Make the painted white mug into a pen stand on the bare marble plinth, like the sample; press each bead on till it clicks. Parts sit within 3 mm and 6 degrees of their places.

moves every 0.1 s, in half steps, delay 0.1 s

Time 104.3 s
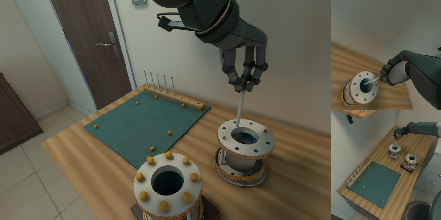C535 R534543331514599500592487538000t515538624i521553625m504552626e424462290

hold
hold
hold
hold
R505504523499496501500
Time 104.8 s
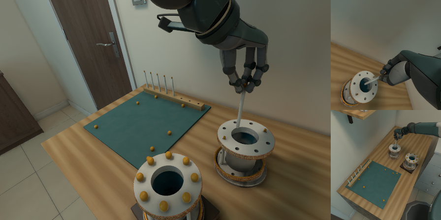C535 R534543331514599500592487538000t515538624i521553625m504552626e424462289

R510510546496490501500
R514512553496488501500
R510512546497490500500
R508510531
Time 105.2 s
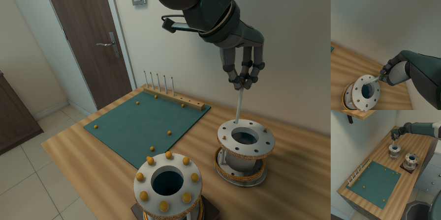C535 R536545338513599498590489543000t515538624i521553625m504552626e427466293

R504512518500498500500
R501514507500498500500
R500514503
R500512500
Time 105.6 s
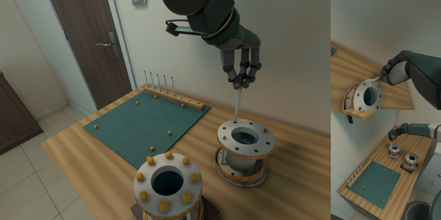C535 R537548342513599498588490546000t515538624i521553625m504552626e430468295

R500510500
R500506500
hold
hold
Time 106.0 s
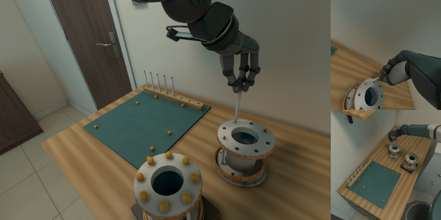C535 R537550342513599498588489546000t515538624i521553625m504552626e430469295

R499522499
R499544499
R500562500
R500568500
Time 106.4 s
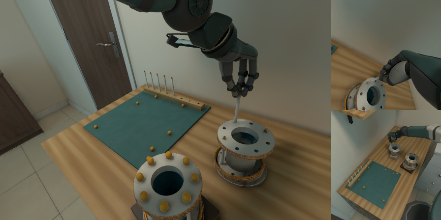C535 R537554342513599498588489546000t515538624i521553625m504552626e432470296

R499564499
R499554499
R500538500
R500524500
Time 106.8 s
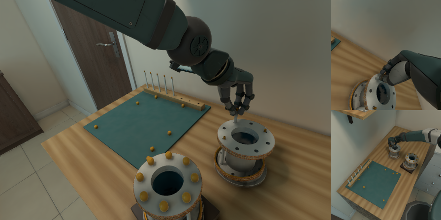C535 R537568342513599498588489546000t515538624i521553625m504552626e436475297

R500516500
R500512500
R500510500
R500508500
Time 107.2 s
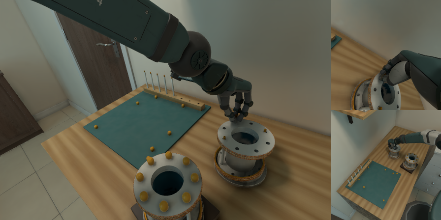C535 R537572342513599498588489546000t515538624i521553625m504552626e437476298

R500506500
hold
hold
hold
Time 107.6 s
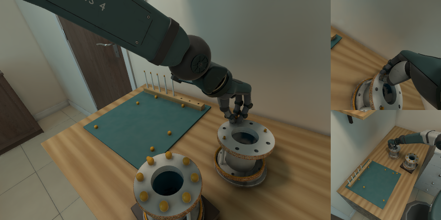C535 R537573342513599498588489546000t515538624i521553625m504552626e437477298

Rt500501500
R500498500t500499500i500501500m500501500
Rt500496500i500504500m500504500
Rt500494500i500506500m500506500
Rt500491500i500510500m500513500
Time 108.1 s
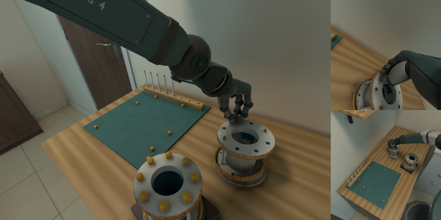C535 R537573342513599498588489546005t515535624i521556625m504554625e437477298

Rt500495500m500510500
Rt500497500
hold
hold
hold
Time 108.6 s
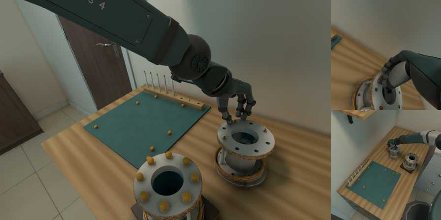C535 R537573342513599498588489546021t515529624i521565625m504565626e437477298

hold
R501498499
R501496499
R500496500
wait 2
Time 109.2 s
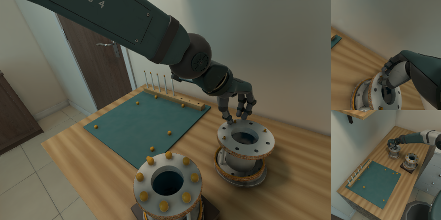C535 R537572342513599498588489546021t515529624i521565625m504565626e437477298

hold
R497478503t500495500i500505500m500505500
R493458513
R479454539501494501500
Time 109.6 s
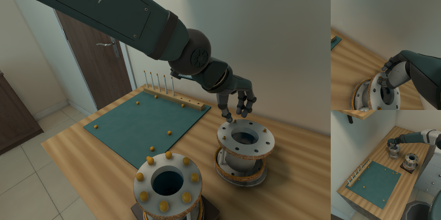C535 R536568343513599499588489546028t515525624i521568625m504569626e435475298

R466464566501490501500
R457476585503486500500
R449488595503484500500
R446496600503484500500
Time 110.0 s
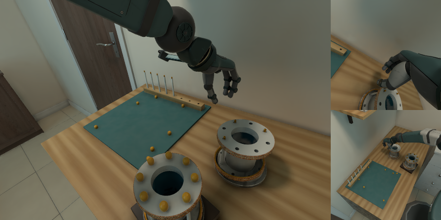C535 R529563358513599501584489553031t515524624i521570625m504570626e432473301

R446500600503484500500
R445500602504486502500
R445500602504486502500
R446498600503486500500
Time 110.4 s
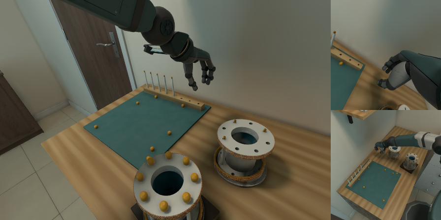C535 R518562379512599504578488561031t515524624i521570625m504570626e428474309

R446500600503484500500
R445500602504486502500
R445500602504486502500
R448504599503486500500
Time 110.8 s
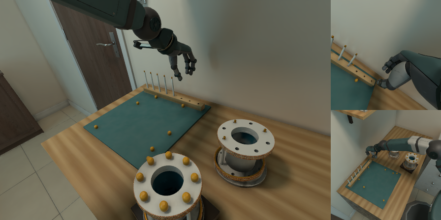C535 R508562401511599508571487569031t515524624i521570625m504570626e426477318

R452510592501488501500
R458518578503490503500
R466526560503492500500
R478528538
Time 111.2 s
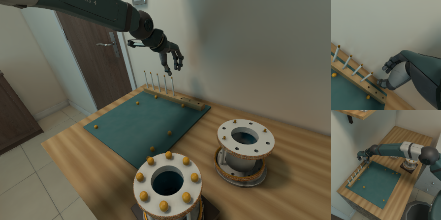C535 R498566420509599510564487576031t515524624i521570625m504570626e424486328

R490526518
R496516507
R499506501500500500500
hold
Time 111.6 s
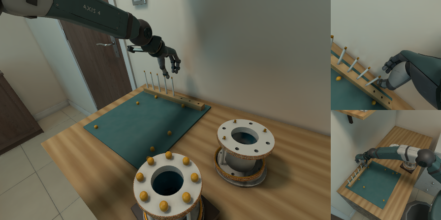C535 R497570423509599510563486576031t515524624i521570625m504570626e424489330

R500498500
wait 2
R499514501t500504500i500496500m500494499
R497528503
R499530501t500504500i500496500m500495500
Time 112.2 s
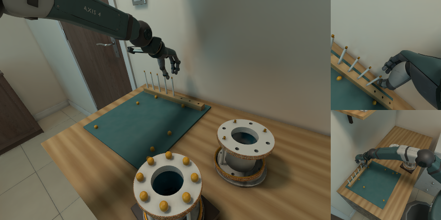C535 R496572423509599510563487576026t515526624i521568625m504567625e424489330

R500524500501500499500t500503500i500496500m500496500
R500512500t500503500i500496500m500496500
R500504500500500500500t500503500i500495500m500495500
Rt500503500i500495500m500496500
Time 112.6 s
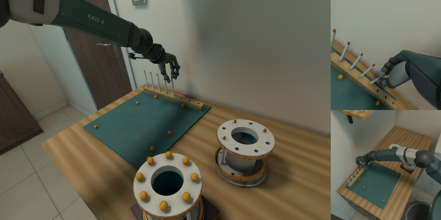C535 R496576423509599511563486576017t516530624i521563625m504561625e425491331

Rt499503500i500495500m500496500
Rt499504500i500495500m500495500
Rt500498500i500495500m500495500
Ri500495500m500495500
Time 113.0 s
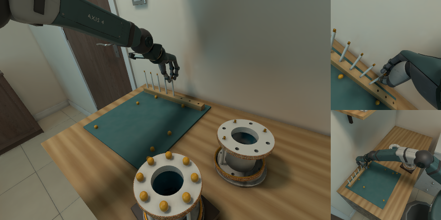C535 R496576423509599511563486576007t515534624i521556625m504556625e425492331

Ri500495500m500496500
Rt500503500i500500499m500501500
Rt500505500i500497500m500498500
Rt500505500
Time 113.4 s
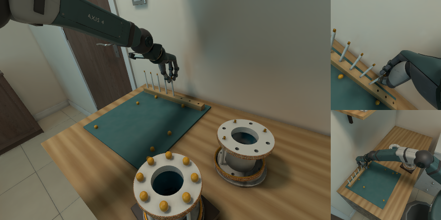C535 R496576423509599511563486576005t515532624i521552625m504552625e425492331

R500496500t500505500
R500478500t500501500i499497499
R500458497
R503446492t500501499
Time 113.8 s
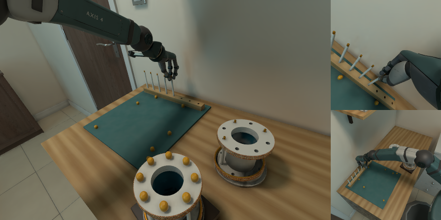C535 R496573423509599511563486576000t515535625i521550626m504551626e425491331

R508444479500502500500
R521444452500508500500
R532448426500512500500
R539456410500514500500
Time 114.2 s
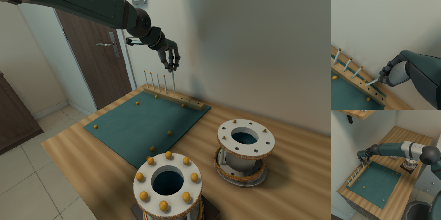C535 R500560414510599511567485573000t515535624i521550626m504551626e423480324

R541466406499514501500
R542470402499516501500
R544472401500516500500
R545472399500516500500
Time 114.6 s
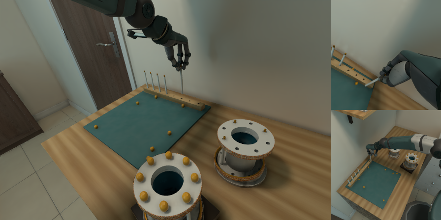C535 R508553393511599510575485565000t515535624i521550626m504551626e422471313

R545474399499516501500
R544474401499516501500
R544472401500516500500
R545472399500518500500
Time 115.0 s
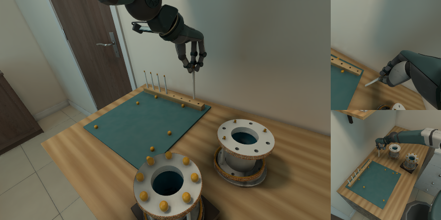C535 R516548374511599508582486556000t515535624i521550626m504551626e422466306

R545472399499518501500
R545472399499518501500
R544474401499518499500
R542478402499516499500
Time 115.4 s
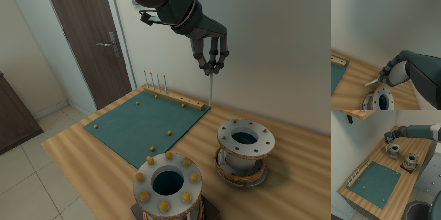C535 R525542353512599507588486545000t515535624i521550626m504551626e421462297

R541484406500516500500
R536496419500514500500
R529508434500512500500
R518518458
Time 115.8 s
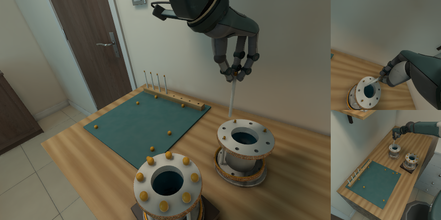C535 R532539335513599505593486534000t515535624i521550626m504551626e422461291

R509522478500504500500
R504516490
R502506496
hold
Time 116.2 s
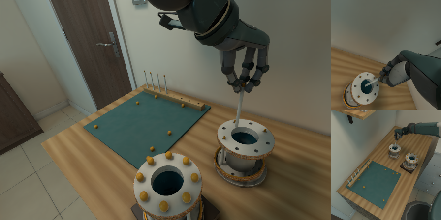C535 R534543331513599505594486532000t515535624i521550626m504551626e424462289

hold
hold
R509504483497502500500
R518508467
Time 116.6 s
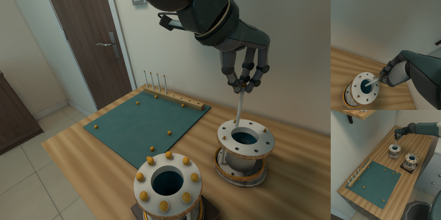C535 R535543329513599504594486531000t515535624i521550626m504551626e424462289

R524510455497504500500
R524510453496506501500
R521508458
R515506469497504500500
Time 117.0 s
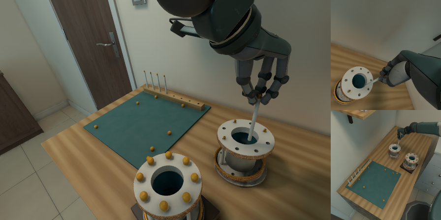C535 R539545321513599501595487529000t515535624i521550626m504551626e426463287

R509510480
R504512490
R502512496
R501512499
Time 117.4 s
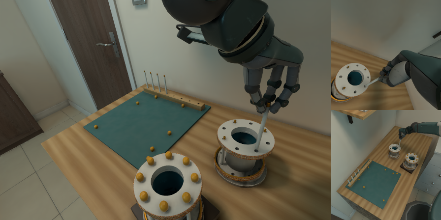C535 R540548317513599500595488528000t515535624i521550626m504551626e428465286

R500512500
R500512500
hold
hold
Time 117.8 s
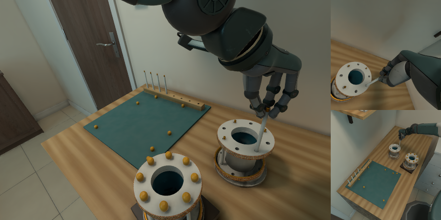C535 R541550317513599500595488528000t515535624i521550626m504551626e429465286

hold
R500520500
R500544500
R500562500
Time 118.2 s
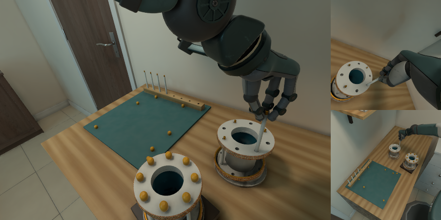C535 R540553317513599500595488528000t515535624i521550626m504551626e430466286

R500568500
R499566499
R500554500
R500536500
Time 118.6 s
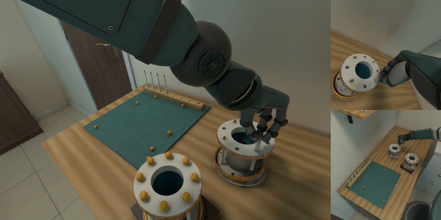C535 R541568317513599500595488527000t515535624i521550626m504551626e435471288

R500524500
R500516500
R500512500
R500510500
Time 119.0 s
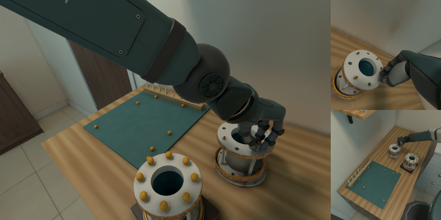C535 R541572317513599500595488527000t515535624i521550626m504551626e437473288

R500508500
R500506500
hold
hold
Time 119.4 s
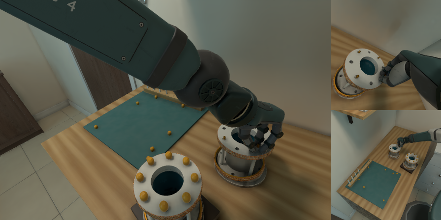C535 R541573317513599500595488527000t515535624i521550626m504551626e438473288

hold
Rt500501500i500499500
R500498500t500499500i500501500m500501500
Rt500496500i500503500m500504500
Rt500495500i500507501m500506500
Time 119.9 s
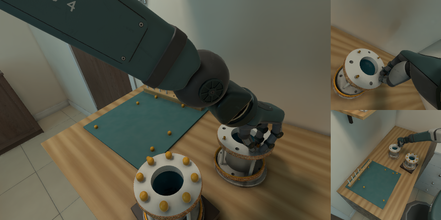C535 R541573317513599500595488527001t515534624i521550625m504551626e437473288

Rt500490500i500520501m500513500
Rt500495500i500516501
Rt500499500i501513500
Ri500502499
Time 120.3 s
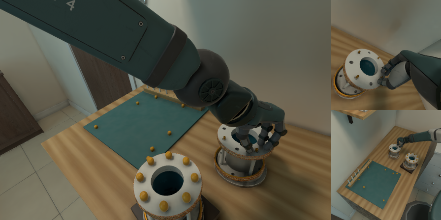C535 R541573317513599500595488527022t515527624i521564626m504564625e437473288

Ri500499499
Rt500501500
hold
R500498500
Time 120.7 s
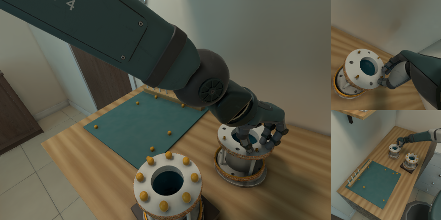C535 R541573317513599500595488528022t515528624i521565626m504565626e437473288

R500496500
R500496500
hold
hold
